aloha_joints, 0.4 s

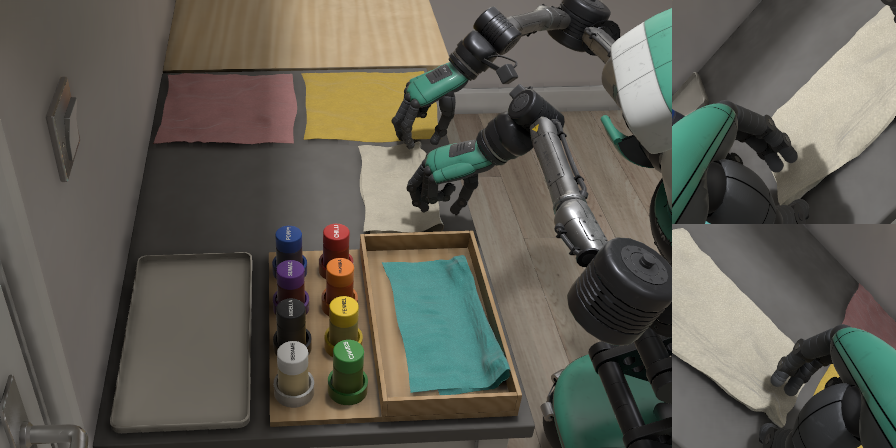R joints 129 83 -80 132 -101 73 -139, 535 -244 38, 9 2 -100, 98 18 9, 32, tips 14 23 124, 24 70 125, 7 70 125, -10 40 66, -22 40 59. L joints 134 25 -86 115 69 -84 77, 535 -52 41, 8 -2 -100, -96 25 -8, 32, tips 15 -23 124, 24 -70 125, 6 -70 125, -10 -41 65, -21 -39 59. Torso joints 35. Base. Camera 779 1009 863, -6 -78 -63, -100 7 1
[2.347, 0.442, -1.495, 2.009, 1.202, -1.466, 1.350, 0.33, 0.015, -0.023, 0.124, 0.024, -0.070, 0.125, 0.006, -0.070, 0.125, -0.010, -0.041, 0.065, -0.021, -0.039, 0.059, 2.244, 1.452, -1.388, 2.300, -1.762, 1.267, -2.426, 0.33, 0.014, 0.023, 0.124, 0.024, 0.070, 0.125, 0.007, 0.070, 0.125, -0.010, 0.040, 0.066, -0.022, 0.040, 0.059, 0.035, 0.000, 0.000, 0.000]

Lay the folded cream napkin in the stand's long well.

[2.350, 0.432, -1.478, 1.975, 1.247, -1.479, 1.318, 0.34, 0.015, -0.023, 0.124, 0.024, -0.071, 0.125, 0.006, -0.070, 0.125, -0.010, -0.041, 0.065, -0.021, -0.039, 0.059, 2.255, 1.426, -1.376, 2.272, -1.730, 1.308, -2.437, 0.34, 0.015, 0.023, 0.125, 0.024, 0.071, 0.125, 0.007, 0.070, 0.125, -0.010, 0.040, 0.066, -0.021, 0.039, 0.060, 0.035, 0.000, 0.000, 0.000]
